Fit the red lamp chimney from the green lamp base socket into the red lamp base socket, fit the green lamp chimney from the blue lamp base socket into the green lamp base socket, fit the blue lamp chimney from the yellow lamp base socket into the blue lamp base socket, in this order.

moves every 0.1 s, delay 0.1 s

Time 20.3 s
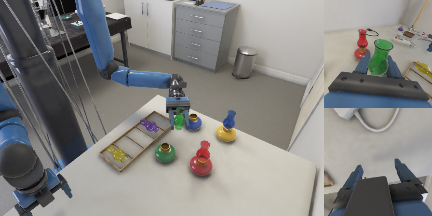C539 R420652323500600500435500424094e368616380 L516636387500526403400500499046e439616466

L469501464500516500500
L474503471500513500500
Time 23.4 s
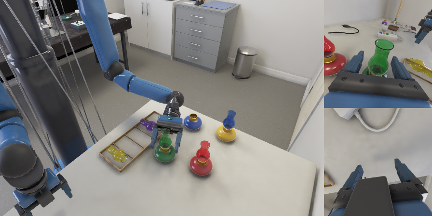C539 R420652323500600500435500424094e368616380 L502645371478526406403500523079e445615461

hold
L503491513500498500500
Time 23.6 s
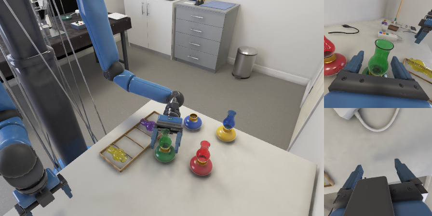C539 R420652323500600500435500424094e368616380 L502645371478526406403500523079e445615461

L507481526500497500500
L511477534500495500500
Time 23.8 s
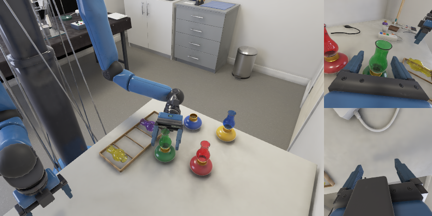C539 R420652323500600500435500424094e368616380 L503643375479526406402500521079e444615462

L517476536500494500500
L527482533500493500500
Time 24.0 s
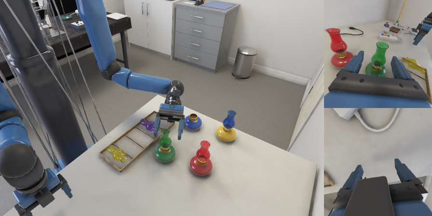C539 R420652323500600500435500424094e368616380 L507636385485526405401500516079e440616465

L537488529500491500500
L544493526500490500500
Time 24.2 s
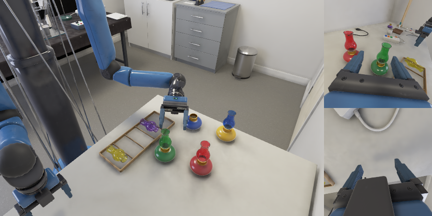C539 R420652323500600500435500424094e368616380 L513634390489526404401500511079e441616465

L548497524500490500500
L550497524500489500500
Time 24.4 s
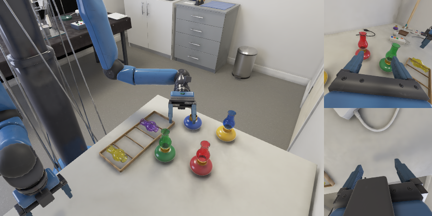C539 R420652323500600500435500424094e368616380 L523633395496526403400500504079e445615465

L549497524500489500500
L549497524500489500500
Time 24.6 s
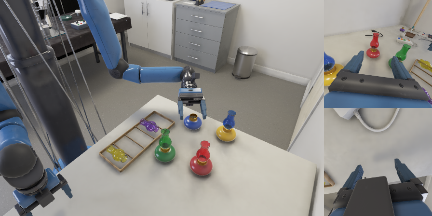C539 R420652323500600500435500424094e368616380 L534632401504525403400500496079e450614465

L549498524500489500500
L548498523500489500500
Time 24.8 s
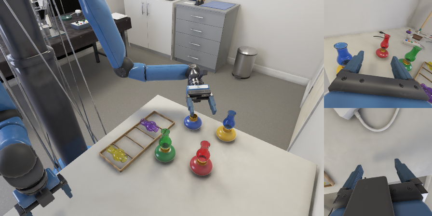C539 R420652323500600500435500424094e368616380 L545632406512525404401500488079e456613466

L546498522500489500500
L538498519501491500500
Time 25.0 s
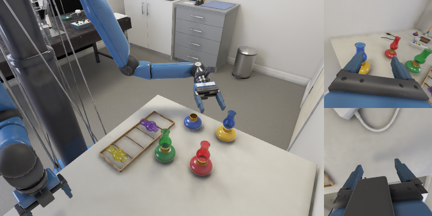C539 R420652323500600500435500424094e368616380 L555631411520525405402500480079e463611467

L528498515501493500500
L516498508
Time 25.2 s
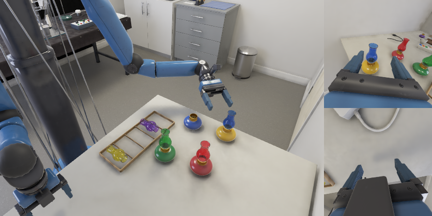C539 R420652323500600500435500424094e368616380 L563631415525525407403500474079e468609468

hold
hold
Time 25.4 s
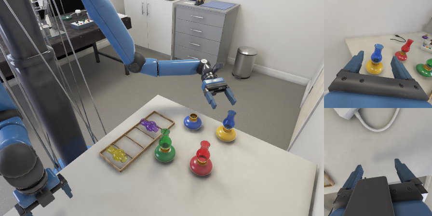C539 R420652323500600500435500424094e368616380 L566631416527525407404500472079e470608468

hold
hold
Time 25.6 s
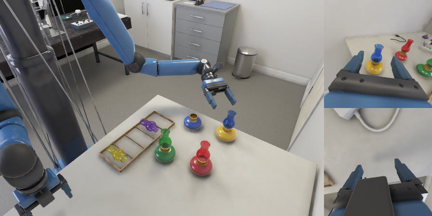C539 R420652323500600500435500424094e368616380 L566631416527526407404500472079e470608468

hold
L503512490
L506522479
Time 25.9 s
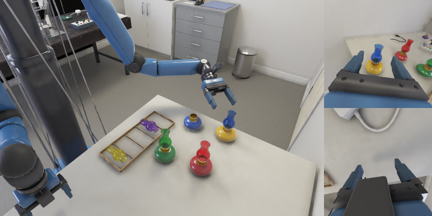C539 R420652323500600500435500424094e368616380 L566631416527526407404500472079e470608468

L507524475
L507522476
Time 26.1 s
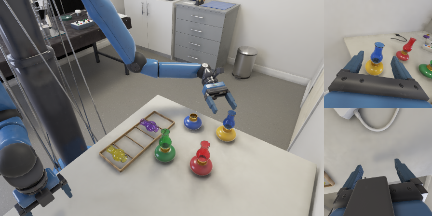C539 R420652323500600500435500424094e368616380 L567636412527525407404500472079e472607467

L506517478
L506511480
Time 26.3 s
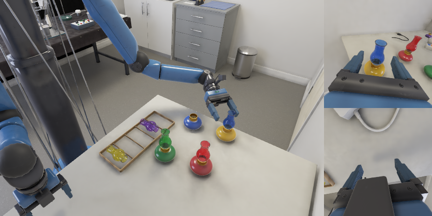C539 R420652323500600500435500424094e368616380 L569641406527525407404500472079e475606465

L506508481
L505506482
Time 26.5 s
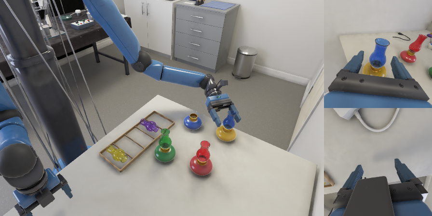C539 R420652323500600500435500424094e368616380 L570643402527525407404500472079e478604463

L503503488
hold
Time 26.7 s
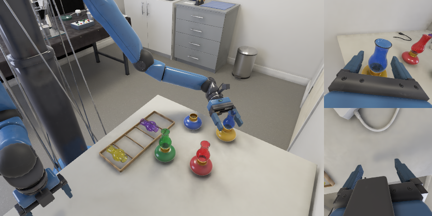C539 R420652323500600500435500424094e368616380 L571645397527525407404500472079e481603461

hold
L499500501500500500460
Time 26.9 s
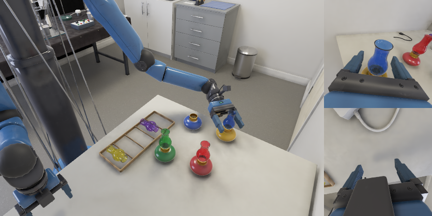C539 R420652323500600500435500424094e368616380 L571645396527526407404500472079e481602461

L500500501500500500460
L500500500500500500460
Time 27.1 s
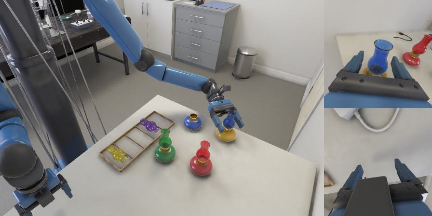C539 R420652323500600500435500424094e368616380 L571645396527526407404500472079e481602461

hold
hold
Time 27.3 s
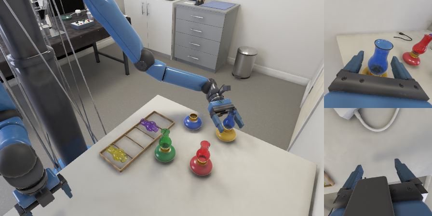C539 R420652323500600500435500424094e368616380 L571645397527525407404500472079e481602461

L500499500500500500460
L500499500500500500460
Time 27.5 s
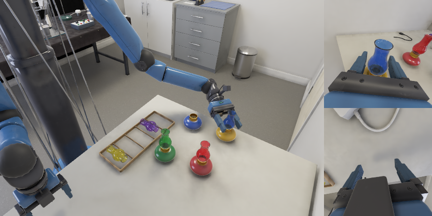C539 R420652323500600500435500424094e368616380 L571645396527526407404500472048e481602461

L500499500500500500490
L500499500500500500490
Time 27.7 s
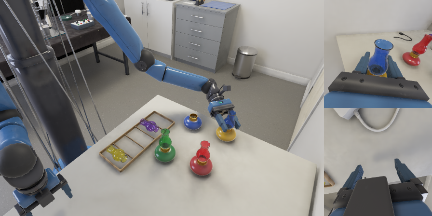C539 R420652323500600500435500424094e368616380 L571645396527526407404500472047e481602461

L500495500500500500490
L499491500
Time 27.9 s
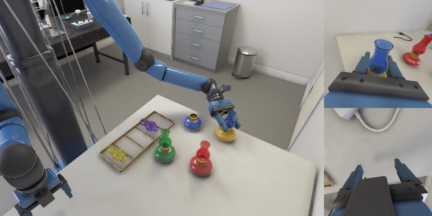C539 R420652323500600500435500424094e368616380 L571645396527526407404500472047e481603461

L499488500
L499486500
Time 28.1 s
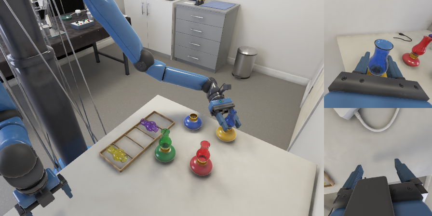C539 R420652323500600500435500424094e368616380 L571643396527526407404500472047e479603461

L500483501
L500481501
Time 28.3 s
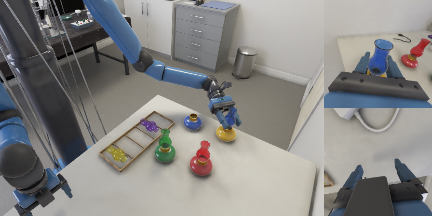C539 R420652323500600500435500424094e368616380 L571640396527526407404500472047e479604461

L500487500
hold
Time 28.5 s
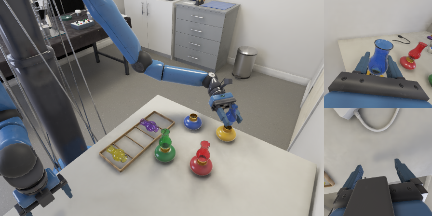C539 R420652323500600500435500424094e368616380 L571636397527526407404500472047e478604461

hold
hold
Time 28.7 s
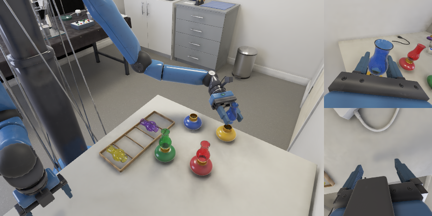C539 R420652323500600500435500424094e368616380 L571635397527526407404500472047e477604461

L487500507500501500500
L472501514500502500500
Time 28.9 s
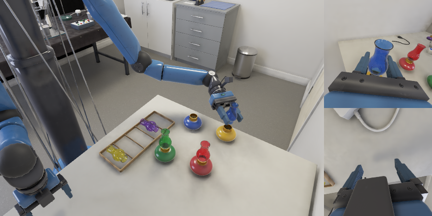C539 R420652323500600500435500424094e368616380 L571635397527526407404500472047e478604461

L461501519500503500500
L456501521499504500500
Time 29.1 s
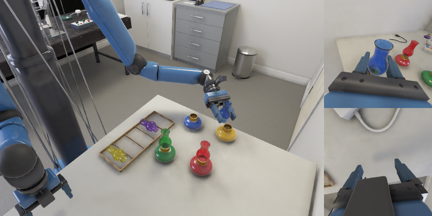C539 R420652323500600500435500424094e368616380 L563636401526526407404500473047e472608463

L455502522499505500500
L456502521499505500500
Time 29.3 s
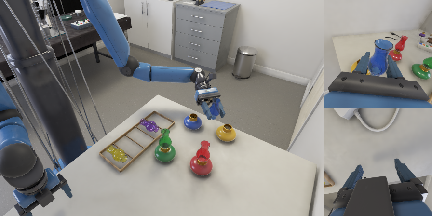C539 R420652323500600500435500424094e368616380 L553636405523526406403500476047e463611465

L462503518500504500500
L470505514500503500500
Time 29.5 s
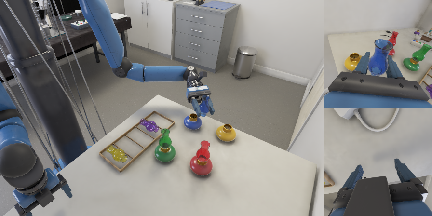C539 R420652323500600500435500424094e368616380 L544637410520526405402500479047e455614467

L482509509
L492512504
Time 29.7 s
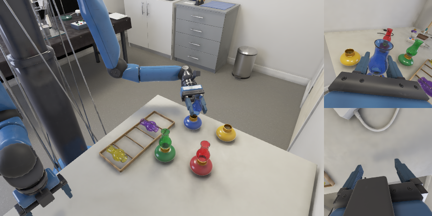C539 R420652323500600500435500424094e368616380 L538638413519526405402500481047e449615467

L497509501500501500500
hold
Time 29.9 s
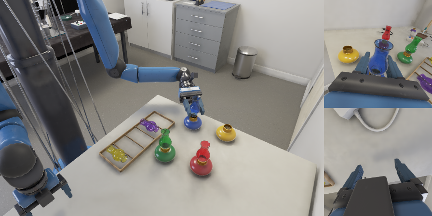C539 R420652323500600500435500424094e368616380 L537641413518525405402500482047e447615468

hold
hold
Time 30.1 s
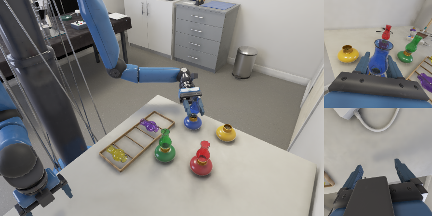C539 R420652323500600500435500424094e368616380 L537641413518525405402500482047e447615468

L500501500
L501502500
L501504500
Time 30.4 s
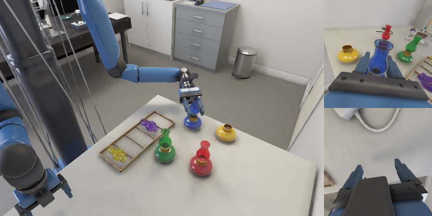C539 R420652323500600500435500424094e368616380 L537641413518526405402500482047e448615468

L500505500
L499506500
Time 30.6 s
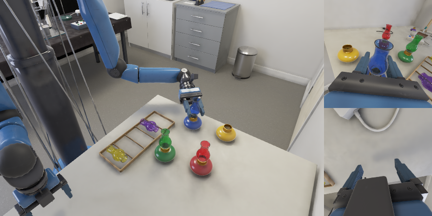C539 R420652323500600500435500424094e368616380 L537642413518525405402500482047e448615468

L499507500
L500507500
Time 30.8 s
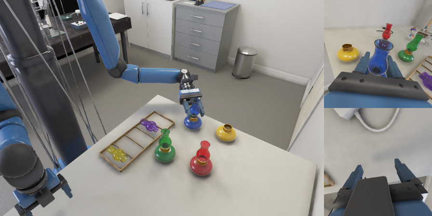C539 R420652323500600500435500424094e368616380 L537643413518526405402500482047e448615468

L500506500
L500504500
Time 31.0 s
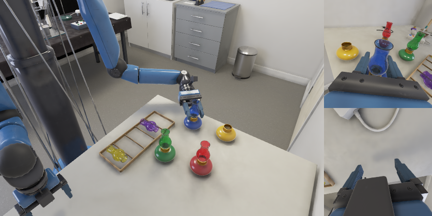C539 R420652323500600500435500424094e368616380 L537645413518525405402500482047e448615468

hold
hold
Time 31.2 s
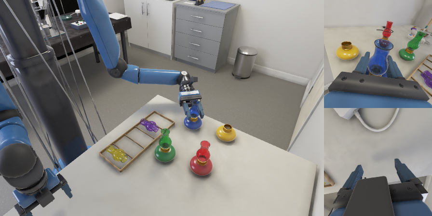C539 R420652323500600500435500424094e368616380 L537645413518525405402500482047e449615468

hold
L500502500500500501532
L500501500
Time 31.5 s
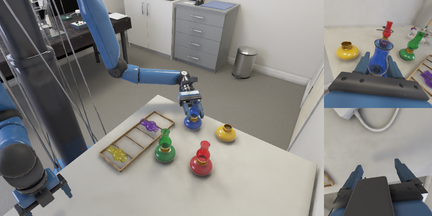C539 R420652323500600500435500424094e368616380 L537645413518525405402500482047e449615468

L500501500500500500500
hold
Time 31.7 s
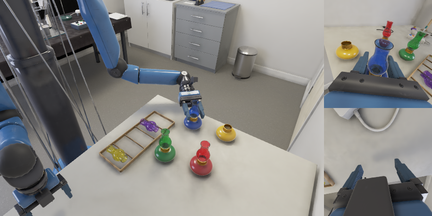C539 R420652323500600500435500424094e368616380 L537646413517526405402499482060e449615468

hold
hold
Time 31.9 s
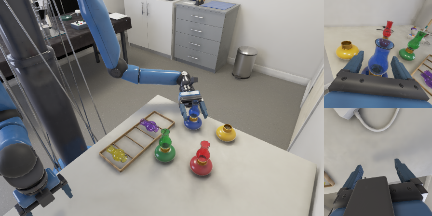C539 R420652323500600500435500424094e368616380 L537646413518525405402500482079e449615468

hold
hold
L498489507
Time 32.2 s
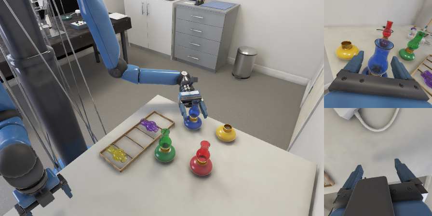C539 R420652323500600500435500424094e368616380 L537646413518525405402500482079e449615468

L497477515
L496469520
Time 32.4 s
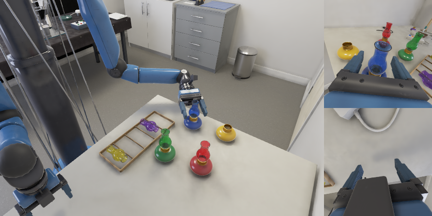C539 R420652323500600500435500424094e368616380 L537642415518525405402500482079e448615468

L496464522
L496462523
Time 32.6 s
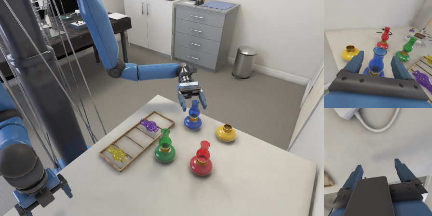C539 R420652323500600500435500424094e368616380 L536635420518526405402500482079e446615468

L496463524
L496464523
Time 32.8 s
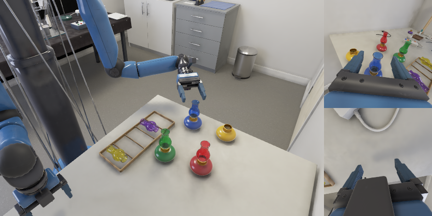C539 R420652323500600500435500424094e368616380 L535627425518526405402500481079e446615469

L496466521
L496472517
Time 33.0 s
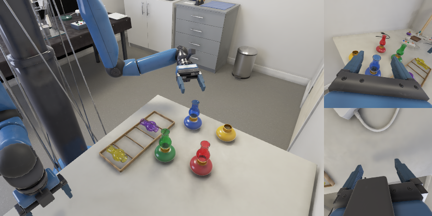C539 R420652323500600500435500424094e368616380 L534617432518526405402500481079e446615470

L497479512
L499488507
